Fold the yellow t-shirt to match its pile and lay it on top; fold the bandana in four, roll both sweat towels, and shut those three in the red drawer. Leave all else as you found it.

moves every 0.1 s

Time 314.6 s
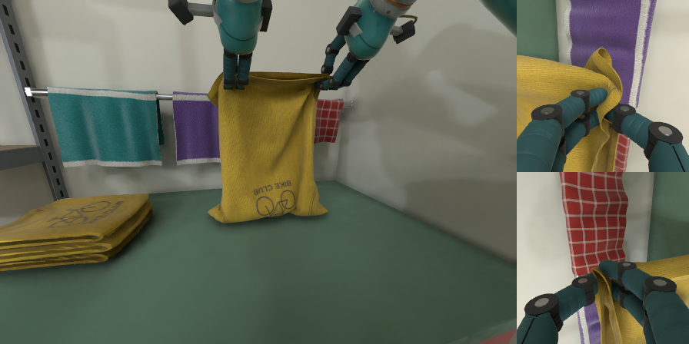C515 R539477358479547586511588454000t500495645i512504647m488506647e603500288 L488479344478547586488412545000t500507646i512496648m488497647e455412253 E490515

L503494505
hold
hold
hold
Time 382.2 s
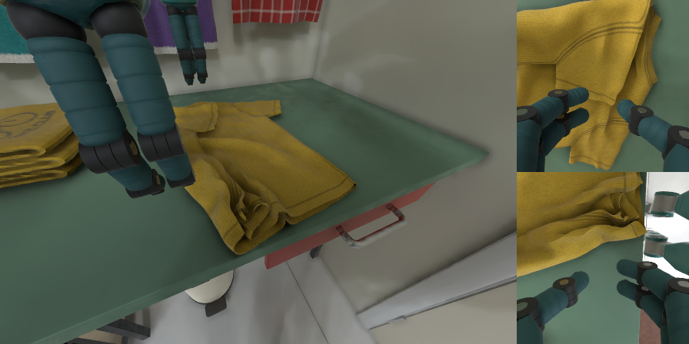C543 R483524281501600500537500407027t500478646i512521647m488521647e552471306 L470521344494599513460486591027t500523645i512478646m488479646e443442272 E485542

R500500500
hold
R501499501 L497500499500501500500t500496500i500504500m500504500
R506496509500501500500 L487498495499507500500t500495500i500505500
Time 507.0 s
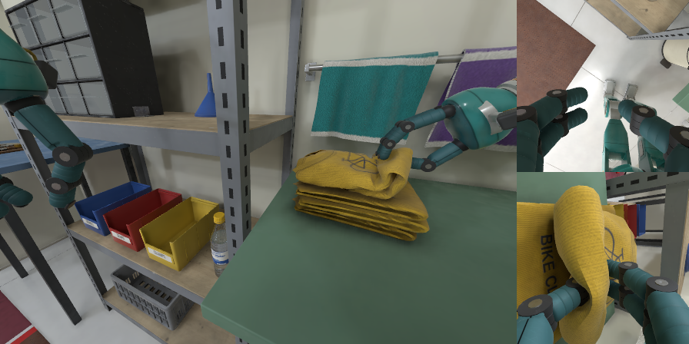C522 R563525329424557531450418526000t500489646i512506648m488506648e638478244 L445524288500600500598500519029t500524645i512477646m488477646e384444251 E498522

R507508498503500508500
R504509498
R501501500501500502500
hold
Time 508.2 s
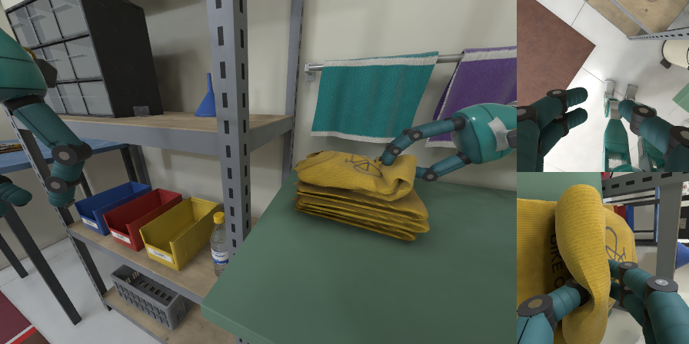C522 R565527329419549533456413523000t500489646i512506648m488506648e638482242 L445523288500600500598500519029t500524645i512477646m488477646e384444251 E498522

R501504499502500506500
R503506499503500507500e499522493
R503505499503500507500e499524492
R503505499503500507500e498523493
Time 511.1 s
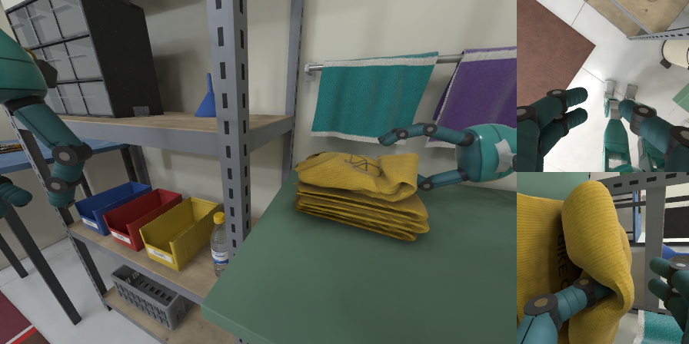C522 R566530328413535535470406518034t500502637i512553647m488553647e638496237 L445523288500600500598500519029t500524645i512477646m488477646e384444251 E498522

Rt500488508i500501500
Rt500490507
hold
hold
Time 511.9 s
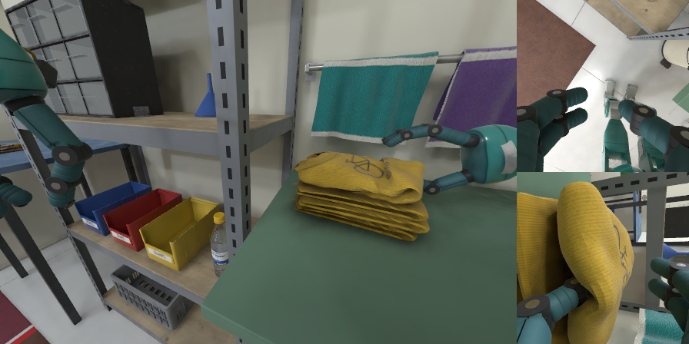C522 R568531327413535535469407518048t500488645i512554647m488554647e638495236 L445523288500600500598500519029t500524645i512477646m488477646e384444251 E498522

R512500494500500499500e502503492
R511501494499500499500e502502492
R512501494499500498500e502500493
R512502495499500498500e502500493
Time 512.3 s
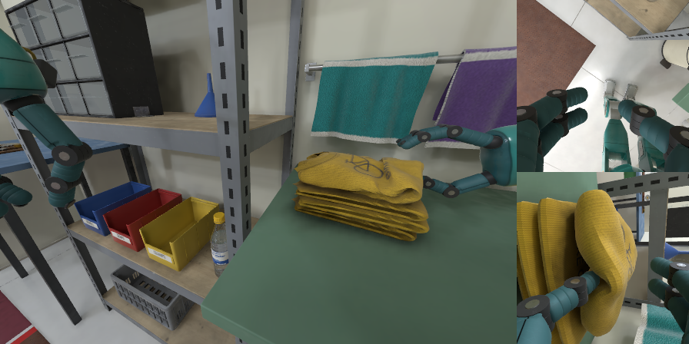C522 R573531324414537535467407519049t500488645i512554647m488554647e639496232 L445523288500600500598500519029t500524645i512477646m488477646e384444251 E498522

R512502494499500498500e502499494
R512501495499500497500e503496494
R512502494499500497500
R511502494498500497500
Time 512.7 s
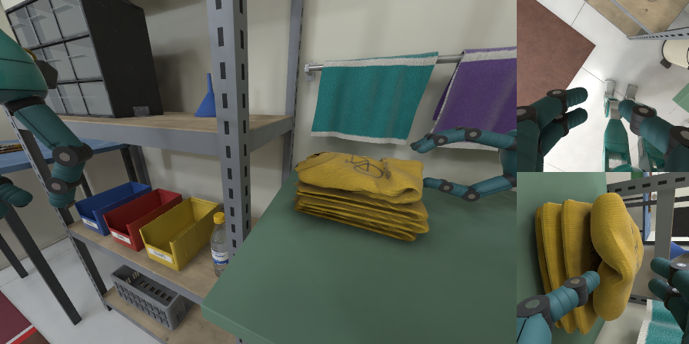C522 R579532322416541535464409520049t500488645i512554647m488554647e641495229 L445523288500600500598500519029t500524645i512477646m488477646e384444251 E498522

R511501495499500497500
R507501497
hold
hold
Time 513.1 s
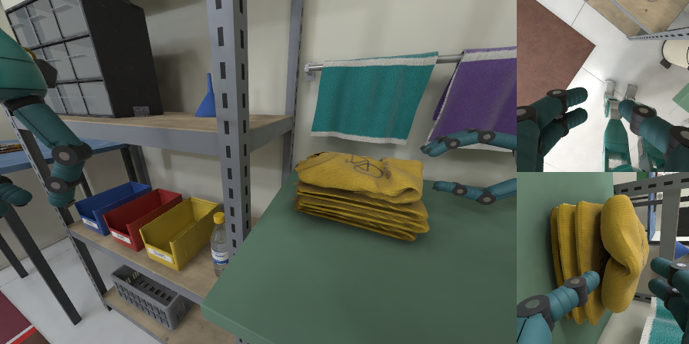C522 R582532320417544534462410521049t500488645i512554647m488554647e641493228 L445523288500600500598500519029t500524645i512477646m488477646e384444251 E498522

hold
R498489500497500494500t500475501i500487500m500488500
R497479500494500488500t500465501i500496500m500496500
R496474500494500486500t500468501i500503500m500503500
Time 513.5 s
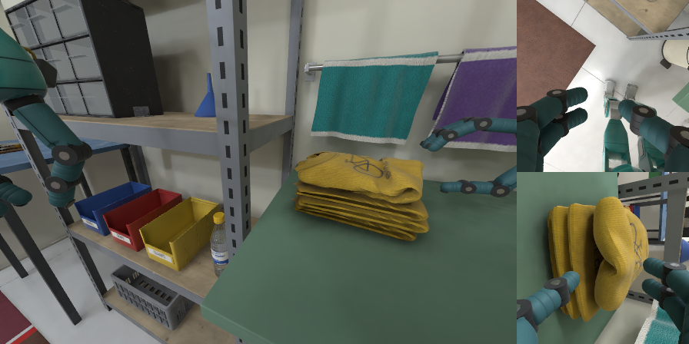C522 R581526320422554532452416526069t500462647i512548647m488548647e642486230 L445523288500600500598500519029t500524645i512477646m488477646e384444251 E498522

R495477500494500486500t500476499
R493478501494499486500
R492480501495499487500
R492482501495500487500t500498499
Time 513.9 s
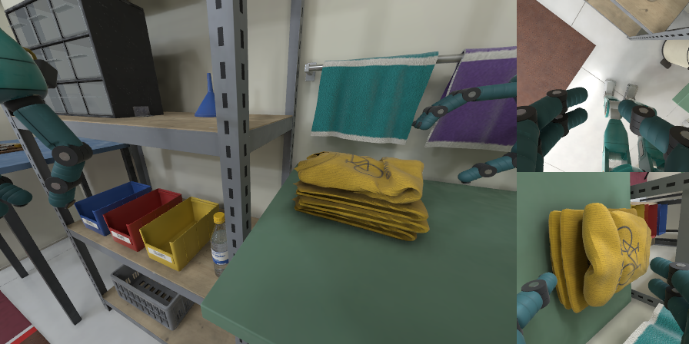C522 R578517321435571526436430531092t500445646i512554647m488554647e641474234 L445523288500600500598500519029t500524645i512477646m488477646e384444251 E498522

R491483501494500486500
R491486502494500486500
R490489503495500486500
R488491503495500486500
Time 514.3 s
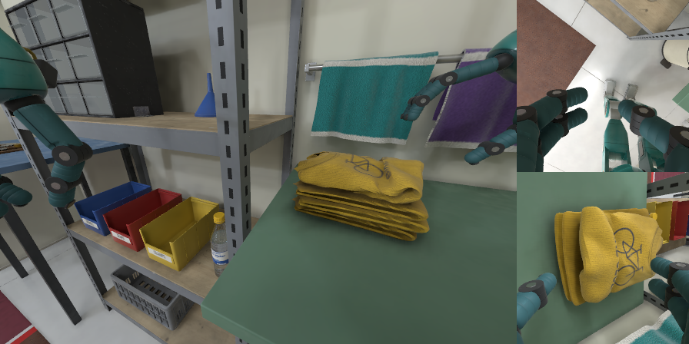C522 R574512321451585519423448537092t500445645i512554647m488554647e638471243 L445523288500600500598500519029t500524645i512477646m488477646e384444251 E498522

R486491504495500486500
R484491505494500486500
R483491505494501486500
R481492506495500486500e477493533
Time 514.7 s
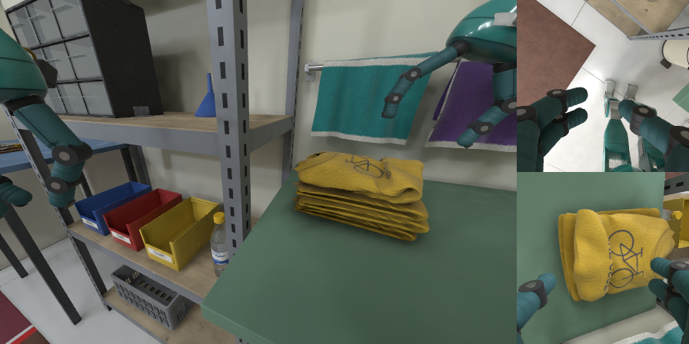C522 R567508323471595512414468541092t500445645i512554647m488554647e630470257 L445523288500600500598500519029t500524645i512477646m488477646e384444251 E498522

R480492506495500487500
R478492507495500487500
R477494507494500486500
R476494507494500486500
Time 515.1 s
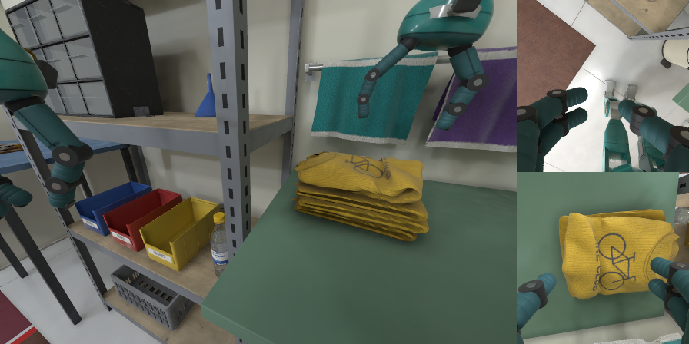C522 R558506326490599503410490542092t500445645i512554647m488554647e617467272 L445523288500600500598500519029t500524645i512477646m488477646e384444251 E498522

R477495507495500487500e465487527
R486497504498500492500
hold
R501499499500500500500
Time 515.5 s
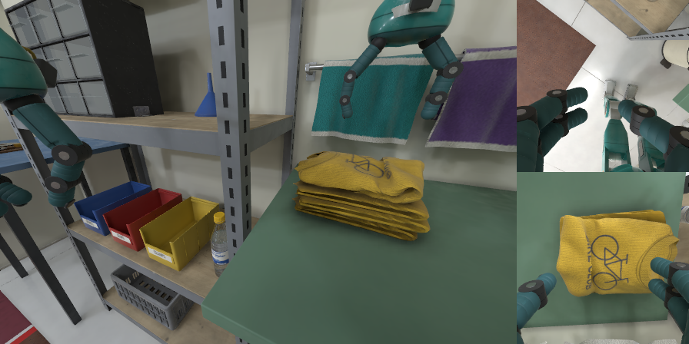C522 R553504327500600500410500543092t500445645i512554647m488554647e607463279 L445523288500600500598500519029t500524645i512477646m488477646e384444251 E498522

hold
R499501501500499500500t500505500i500496500m500497500
R497503504500493500500t500513500i500489500m500489500
R495506506500487500500i500488500m500489500
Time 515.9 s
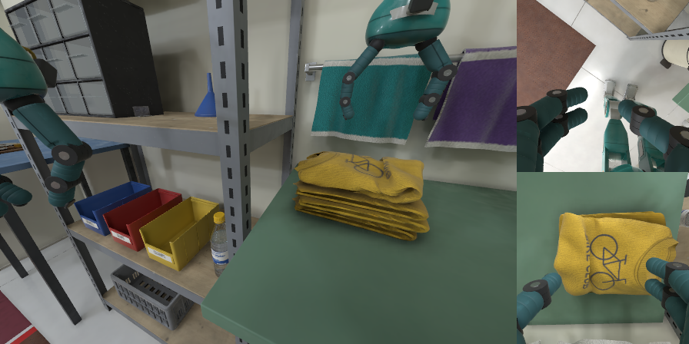C522 R553505328500600500407500536077t500453645i512547647m488547647e607464279 L445523288500600500598500519029t500524645i512477646m488477646e384444251 E498522

R494507507500484500500i500488500m500489500
R494507507500483500500t500504500i500488500m500488500
R494506507500483500500t500503500i500488500m500488500
R494507507500484500500t500505500i500489500m500488500
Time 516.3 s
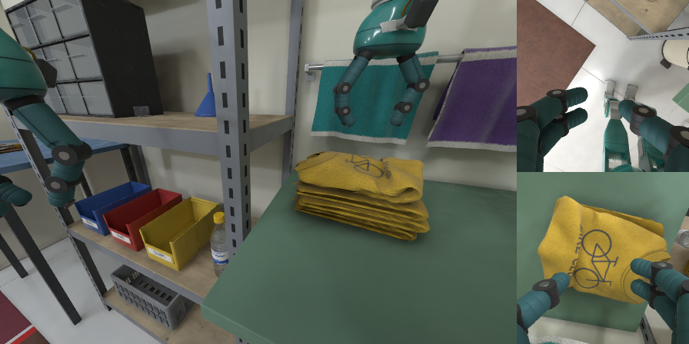C522 R550508331500600500401500511057t500459645i512533647m488534647e603465281 L445523288500600500598500519029t500524645i512477646m488477646e384444251 E498522

R494507507500484500500t500511500i500495500m500495500
R495506507500484500500t500505500i500499499m500499499
R495506506500484500500t500506499i500494499m500494499
R495506506500484500500t500503500i500498500m500498500
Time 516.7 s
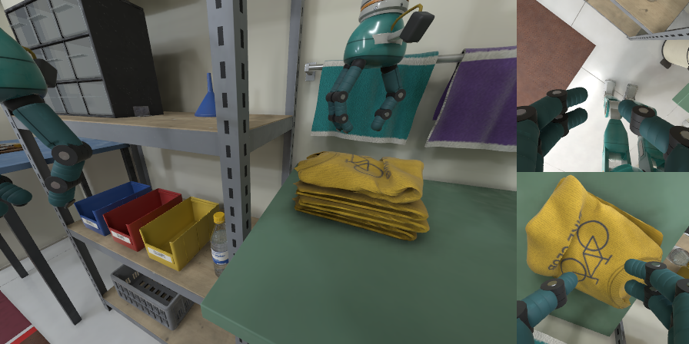C522 R548511334500600500401500487043t500467645i512527646m488528646e600467283 L445523288500600500598500519029t500524645i512477646m488477646e384444251 E498522

R495506506500484500500t500502500i500500501m500500501
R495505505500484500500t500508499i500495499m500495499
R496505505500484500500t500503500i500501500m500499500
R496505505500483500500t500504499i500497499m500497499
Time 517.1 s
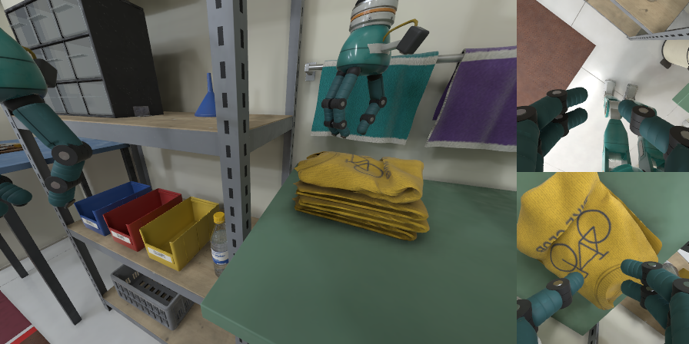C522 R546513336500600500407500463036t500472645i512526646m488526646e598468284 L445523288500600500598500519029t500524645i512477646m488477646e384444251 E498522

R496505504500483500500t500499501i500502501m500502501
R496505504500484500500
R497505504500484500500t500498501e496499501
R497505503500484500500i500501500m500501500
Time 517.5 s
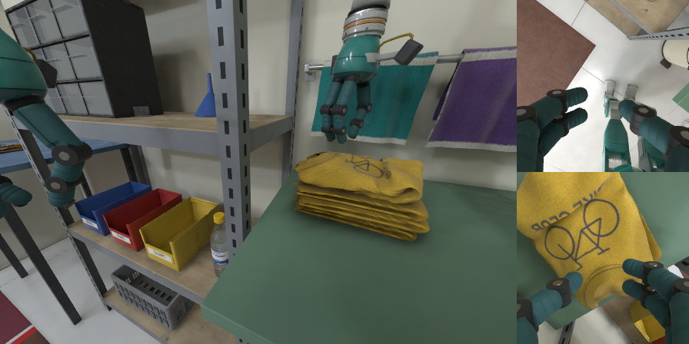C522 R544516338500600500420500441039t500471646i512527647m488527647e595469285 L445523288500600500598500519029t500524645i512477646m488477646e384444251 E498522

R498503503500484500500
R498505502500484500500
R497507503500484500500
R495511504500484500500
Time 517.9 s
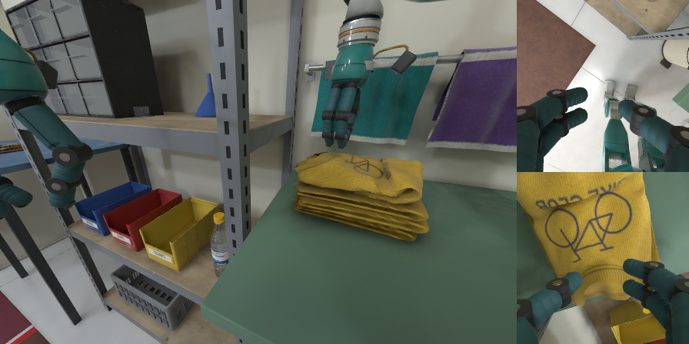C522 R543518339500600500437500423039t500471646i512528647m488527647e594470286 L445523288500600500598500519029t500524645i512477646m488477646e384444251 E498522

R495512505500484500500
R496512504500484500500
R498514502500488500500
R499517501500492500500
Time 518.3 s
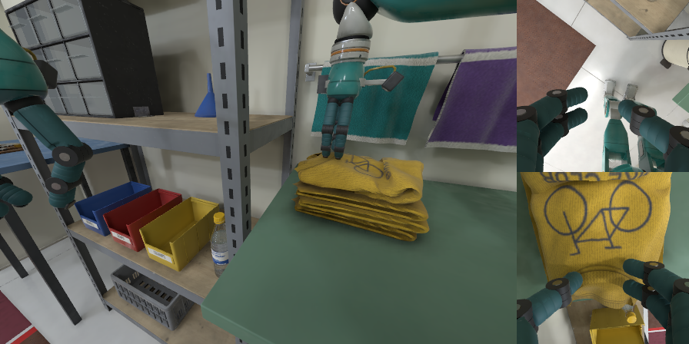C522 R541524340500600500454500411039t500471646i512528647m488527647e592473287 L445523288500600500598500519029t500524645i512477646m488477646e384444251 E498522

R500519500
R500519500500499500500
R500512500
hold
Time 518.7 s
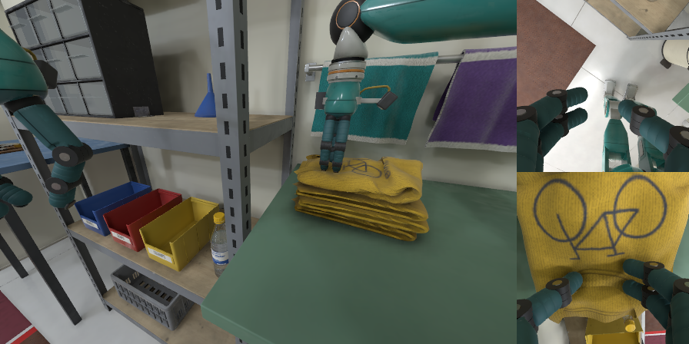C522 R541531340500600500456500410039t500471646i512527647m488527647e592477287 L445523288500600500598500519029t500524645i512477646m488477646e384444251 E498522

R500501500
Rm500501500
hold
Ri500501500
hold
Rt500496500i500505500m500505500
Rt500490500i500511500m500511500
R500501500t500489499i500512499m500512499
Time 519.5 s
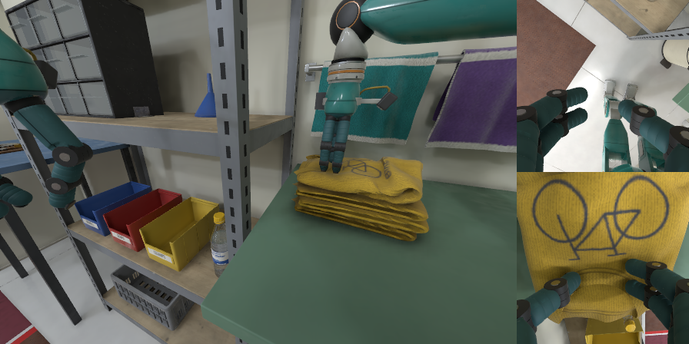C522 R541531340500600500456500410047t500468646i512531647m488532647e592477287 L445523288500600500598500519029t500524645i512477646m488477646e384444251 E498522

Rt500490499i500510499m500510499
R500502500i500507500
Rt500498500i500503500m500502500
R500502500t500506500i500495500m500495500
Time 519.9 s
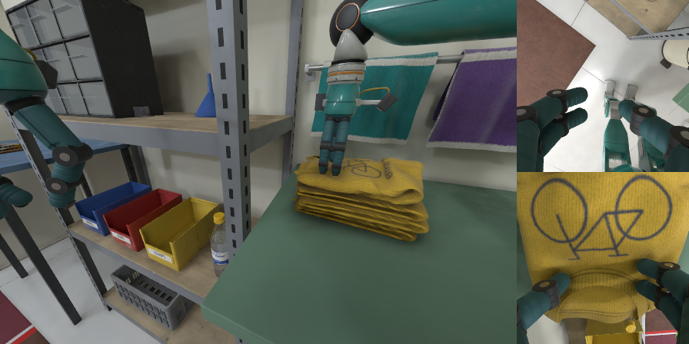C522 R541531340500600500456500410065t500459645i512541646m488541646e592477286 L445523288500600500598500519029t500524645i512477646m488477646e384444251 E498522

Rt500514499i500489500m500489500
Rt500519497i500484499m500485499
R500501500m500488499
Rt500508499i500491499m500491499
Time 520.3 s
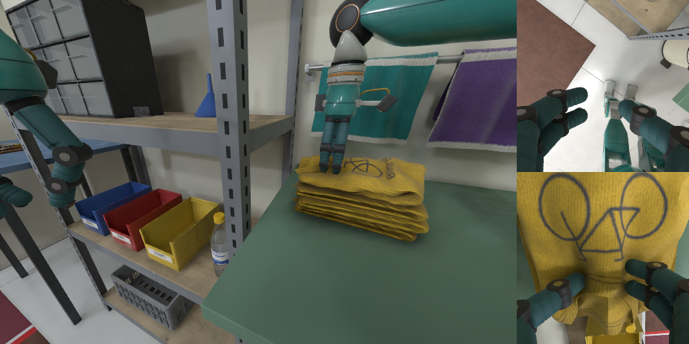C522 R541532340500600500456500410035t500476643i512528646m488528645e592477286 L445523288500600500598500519029t500524645i512477646m488477646e384444251 E498522

Rt500503501m500495500
Rt500500501i500497500
Rt500499502m500499501
Rt500499501i500499501
Rt500499501
hold
R500500501i500499500m500499500
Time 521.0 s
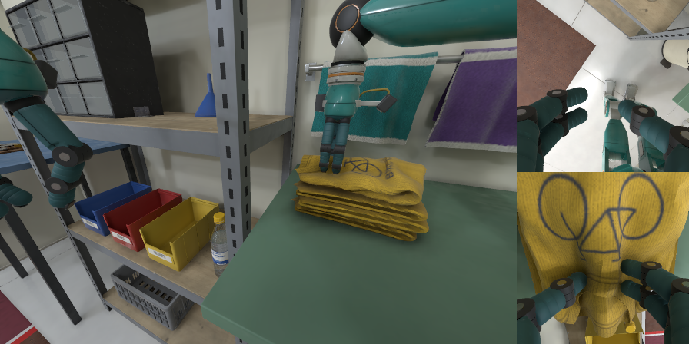C522 R541532340500600500456500410032t500476645i512525646m488525646e592477286 L445523288500600500598500519029t500524645i512477646m488477646e384444251 E498522

R500493500t500498500i500501500m500501500
R501484500t500495500i500504500m500504500
R502479499t500492500i500506500m500506500
R503479498
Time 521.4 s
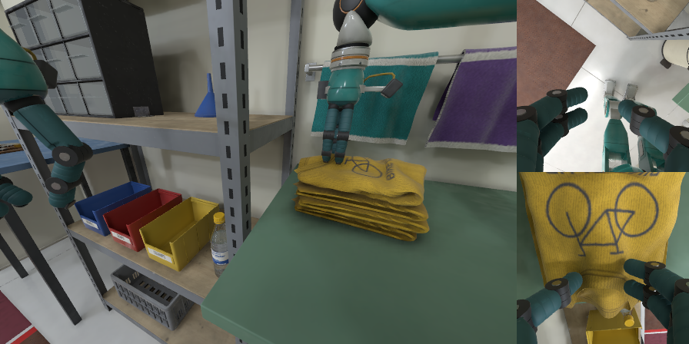C522 R542525340500600500456500410043t500470645i512529647m488529646e592475286 L445523288500600500598500519029t500524645i512477646m488477646e384444251 E498522

R508485495e509489496
R514493492i500502500m500502500
R518498490i500501500
R519500490
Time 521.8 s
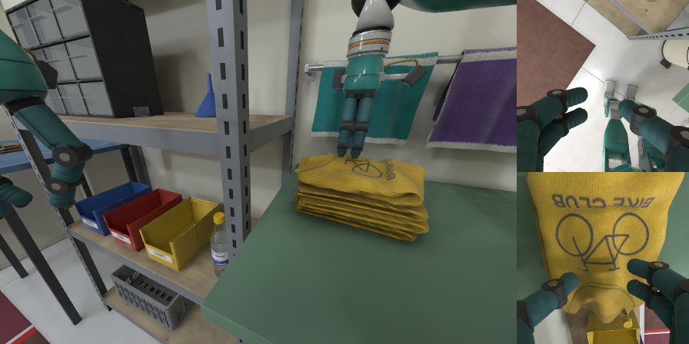C522 R548522337500600500456500410047t500467645i512532647m488532646e598472284 L445523288500600500598500519029t500524645i512477646m488477646e384444251 E498522

R518501490
R516504491
R511511494
R505517498
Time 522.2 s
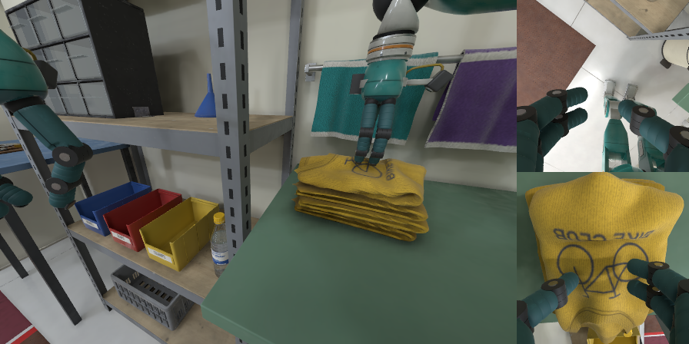C522 R554525334500600500456500410047t500467645i512532647m488532646e605473280 L445523288500600500598500519029t500524645i512477646m488477646e384444251 E498522

R502520499
R502517499
R502504499
R502488499
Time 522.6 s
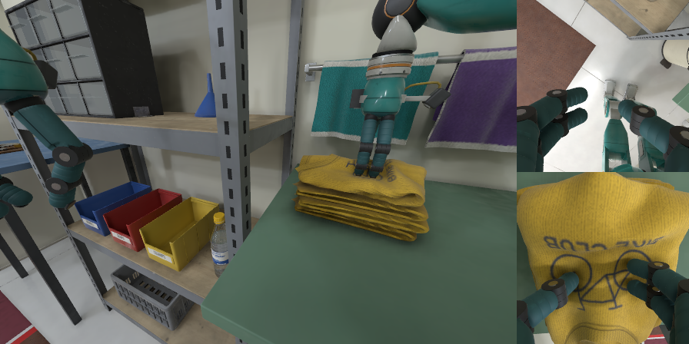C522 R555529333500600500456500410047t500467645i512532647m488532646e606476280 L445523288500600500598500519029t500524645i512477646m488477646e384444251 E498522

R502480499t500500501
R503479498
R508483496
R514488493
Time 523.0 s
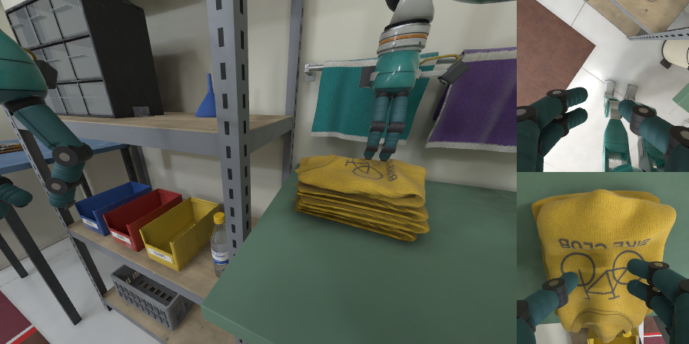C522 R558521332500600500456500410047t500467646i512532647m488532646e608472279 L445523288500600500598500519029t500524645i512477646m488477646e384444251 E498522

R517493491
R519495490
R519497490
R519498491
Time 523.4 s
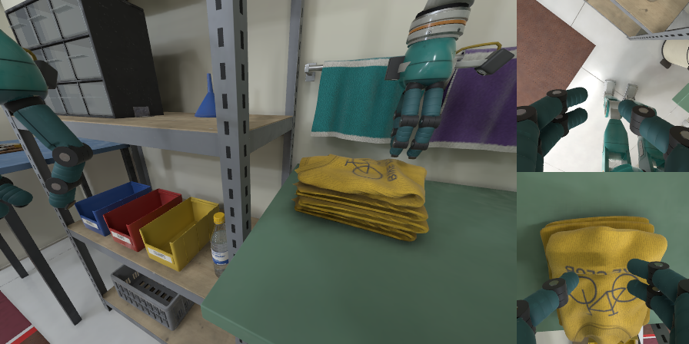C522 R566519328500600500456500410047t500467646i512532647m488532646e614470274 L445523288500600500598500519029t500524645i512477646m488477646e384444251 E498522

R514505493
R508514496e508501493
R504520498
R502521500
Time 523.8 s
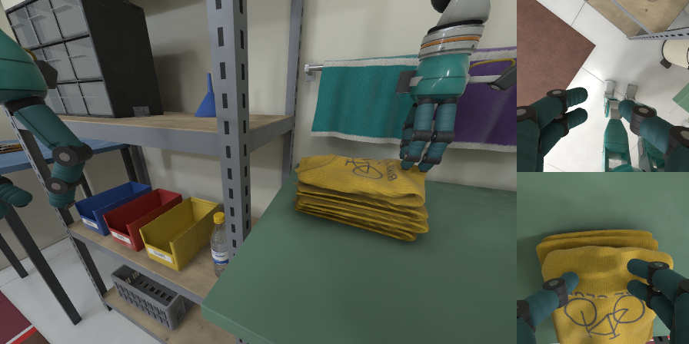C522 R569525326500600500456500410047t500467646i512532647m488532646e618471271 L445523288500600500598500519029t500524645i512477646m488477646e384444251 E498522

R501521500
R501521500
R500514500
hold
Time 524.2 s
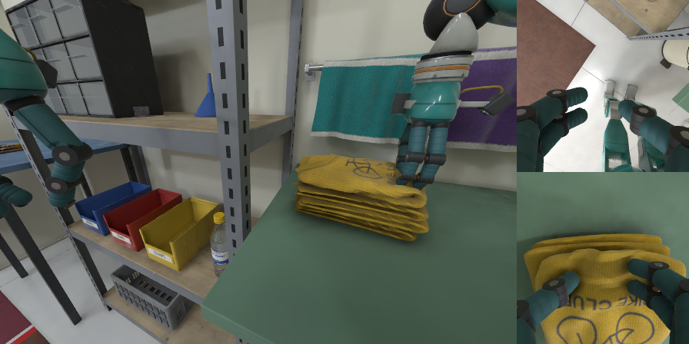C522 R570532326500600500456500410047t500468646i512532647m488532646e618475270 L445523288500600500598500519029t500524645i512477646m488477646e384444251 E498522

hold
Rt500499499
hold
R500491500
R501480500
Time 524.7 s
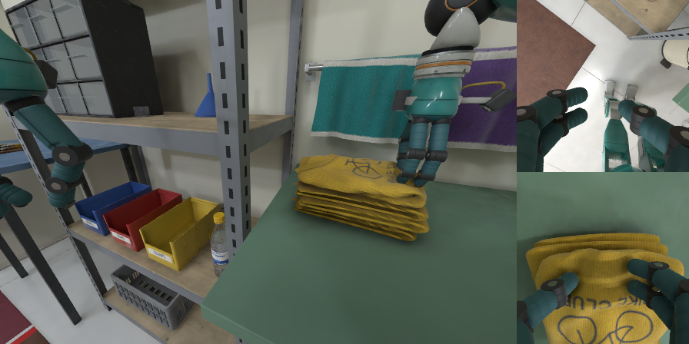C522 R569529326500600500456500410048t500467645i512532647m488532646e618474270 L445523288500600500598500519029t500524645i512477646m488477646e384444251 E498522

R501473499
R501472499
R502472499
R504473498
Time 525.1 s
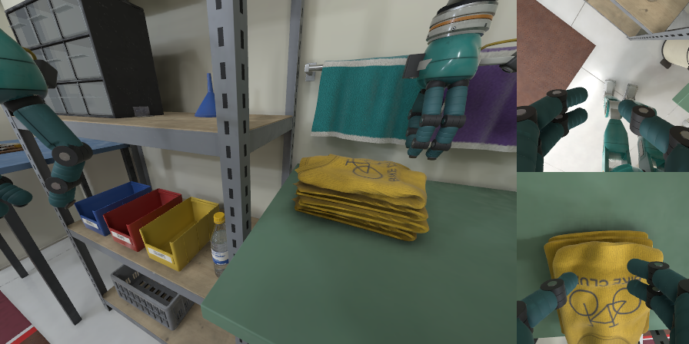C522 R570517325500600500456500410048t500467645i512532647m488532646e619469270 L445523288500600500598500519029t500524645i512477646m488477646e384444251 E498522

R506474496
R507475495
R505483496
hold
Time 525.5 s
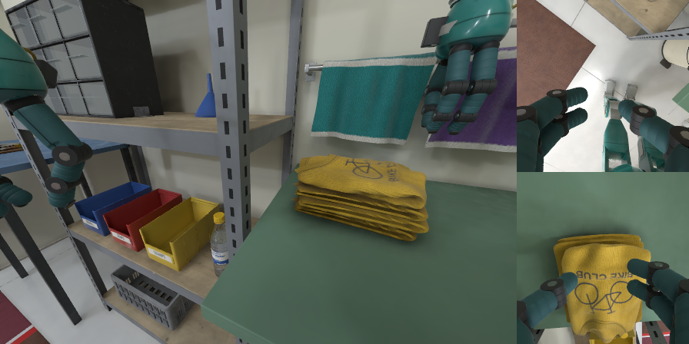C522 R573508324500600500456500410048t500467645i512532647m488532646e620465269 L445523288500600500598500519029t500524645i512477646m488477646e384444251 E498522

hold
hold
R492504504t500502500i500498500m500498500
R484507508t500510500i500489500m500489500
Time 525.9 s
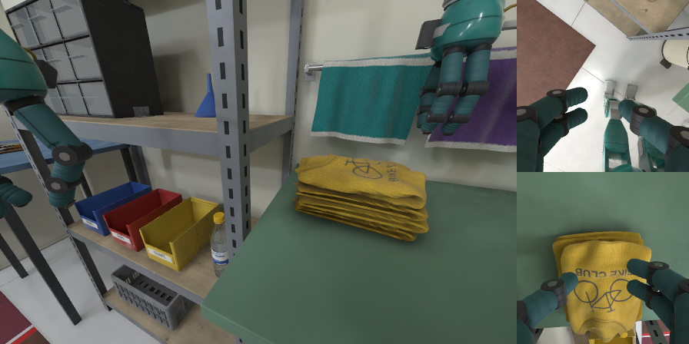C522 R570509325500600500456500410046t500468645i512530647m488531646e619465270 L445523288500600500598500519029t500524645i512477646m488477646e384444251 E498522

R482509509t500511500i500488500m500488500
R482508509t500511500i500488500m500488500
R482508509t500511500i500488500m500488500
R482509509t500511500i500495500m500490500
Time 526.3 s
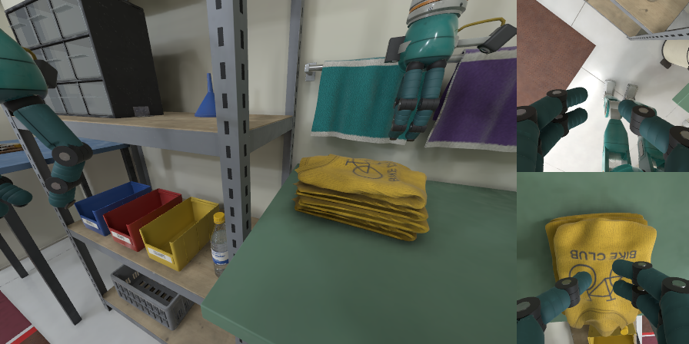C522 R562513329500600499456500410016t500482645i512516647m488516647e613468275 L445523288500600500598500519029t500524645i512477646m488477646e384444251 E498522

R482509509t500504501i500495500m500495500e487501510
R482508509t500504500i500496500m500497500
R482508508t500503499i500495499m500497499
R483509508t500502500i500498500m500499500
